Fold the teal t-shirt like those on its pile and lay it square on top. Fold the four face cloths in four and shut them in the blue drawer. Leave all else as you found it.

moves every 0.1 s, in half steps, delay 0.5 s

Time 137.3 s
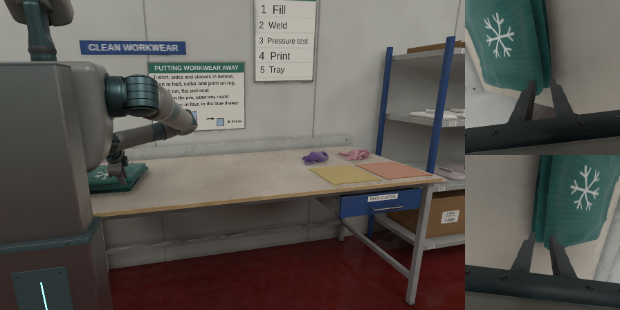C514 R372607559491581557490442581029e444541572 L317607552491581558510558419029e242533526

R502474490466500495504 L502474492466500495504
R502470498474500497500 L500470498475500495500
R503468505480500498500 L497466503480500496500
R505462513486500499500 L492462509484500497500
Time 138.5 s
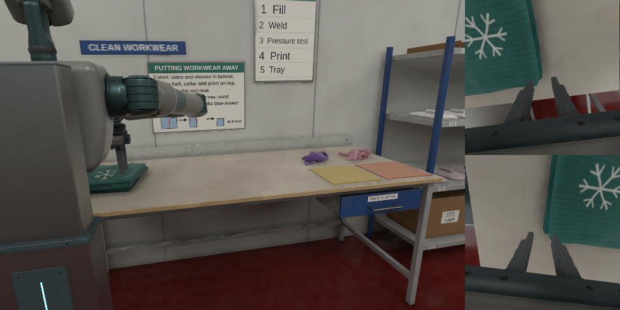C514 R375592559498599513488486598037e457522573 L315592552498599514513514402037e235510524

R513438552490500498503 L470438547490500498503
R511450545492500498500 L476450538492500500500
R509462535494500499500 L482462529
R506478520 L490478516
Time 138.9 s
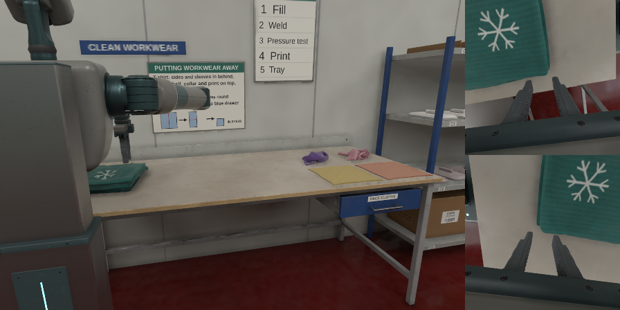C514 R377582568499600505487495599041e462514572 L310582559499600506513506401041e234502522

L496488507500500500500
R502496500
hold
hold
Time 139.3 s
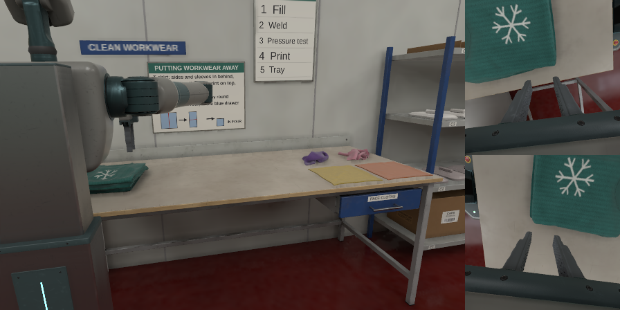C514 R379573576500600500487500599044e464509571 L306573567500600501513501401044e234498522

hold
R503500515e500496500 L493500513
R504502538500500502505 L485502532500498498505
R506504567 L475506560
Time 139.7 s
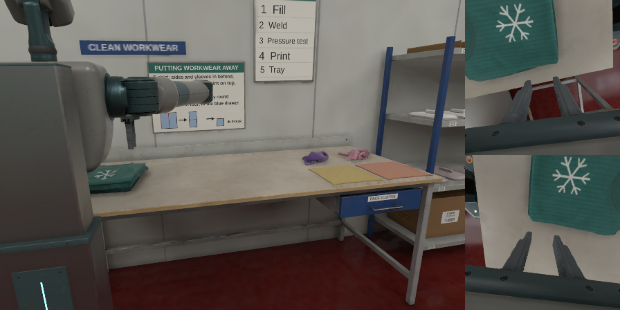C514 R379572577500600500487500599044e464508571 L305572568500600501513501401044e234497522

R507510591499500504505 L466510583499498496510
R509516612501500506500 L458516601501500494500
R512524623501500506504 L454522611501500494504e523524525
R512530623501500506500 L454530611503500495500e530526531
R511536619501500506505 L455538605503498495505e534532534
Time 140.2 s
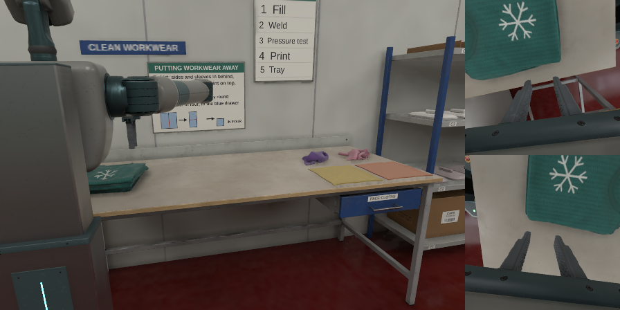C514 R380572583499600499487501599049e465508571 L303572573501600500513500401049e234498522

R510544608502498509500 L459544598503498495500e539536537
R509548600502498509505 L463548588503498495505e538540535
R508554586 L469554577503500495500e540540533
R506556575503500507504 L474556566503500495504
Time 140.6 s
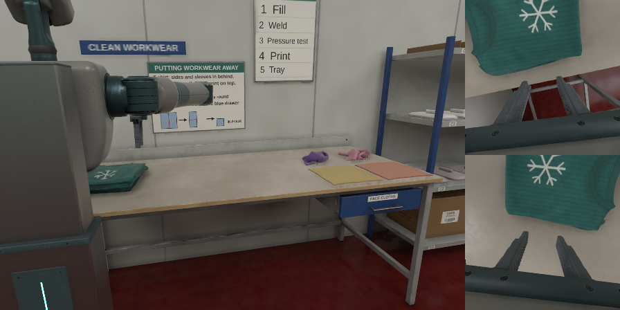C514 R382576603496600498487501599058e463511572 L296576591504600500513499401058e238502526

R504560558503500507500 L478560555503498495500
R503564546503500507504e475534503 L483562543503498495504
R502564531503500507500 L488564528503498495500
R502568519 L493568515503500495500
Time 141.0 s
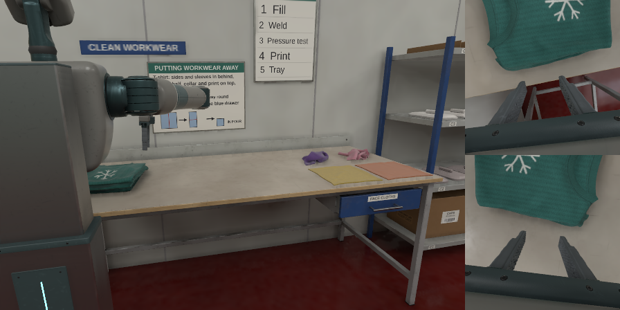C514 R384584620492600497486502599068e459516573 L290584607508600500514499401068e244508531

R500576508501500504500 L497576505
R500584502 L500584502
R498588498 L502588500
R498584498 L502584498
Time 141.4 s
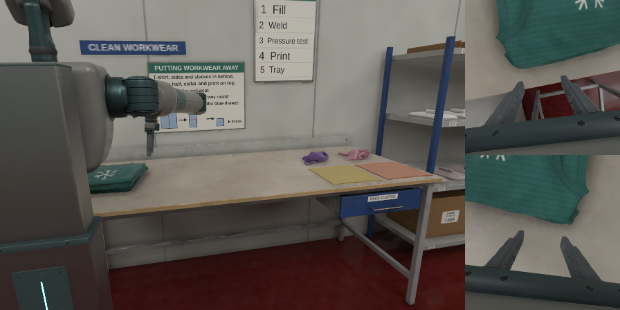C514 R384595629488599498486501599076e456522573 L287595615512599500515499401076e249515535

R498570498 L502570498e525540507
R498552498 L503554497
R498530498 L502530498
hold
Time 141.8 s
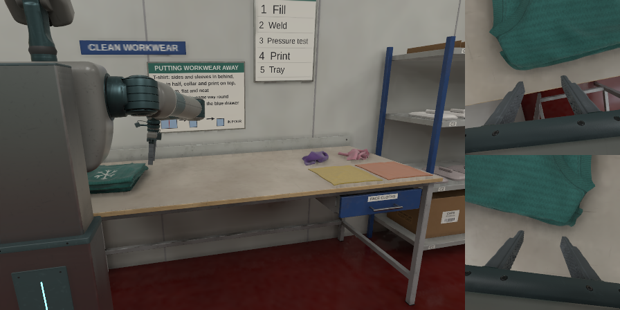C514 R384609631486599497486501599076e454530572 L286609616514599501515499401076e251524536

hold
hold
hold
R499498496 L503498497
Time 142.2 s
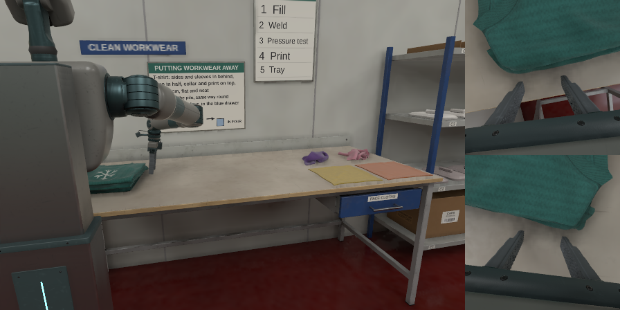C514 R384620631486599498486500599076e452535572 L286620616514599501515499401076e254529536

R495498497 L507496497
R489496496 L513496499
R483496494 L518494500
R479494493 L520494500502500498500
R477492493500498500500 L522492501
R477490493e474494507 L522490501
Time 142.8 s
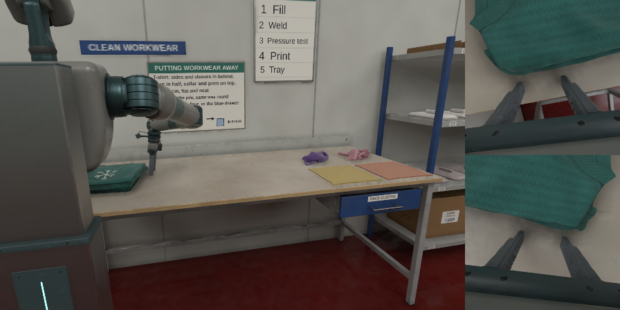C514 R384620631486599498486500599076e452536572 L287620616513599501515499401076e254529536

R479488493 L522488501
R481484494 L522484501
R483482494 L520482500
R481480494 L520480500
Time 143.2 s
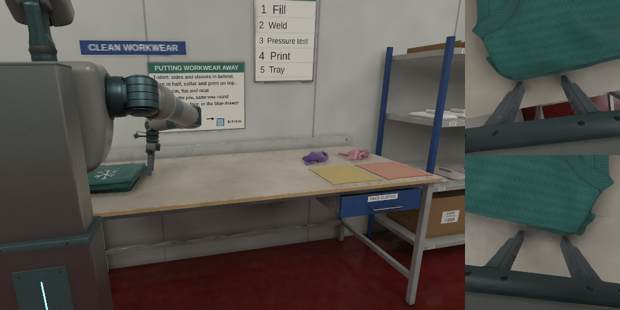C514 R380620630486599498486500599076e449536572 L290620617514599502515500401076e255529537

R481480494 L520480500
R479482493 L522482501
R479484493 L522484501
R479488493 L522488501
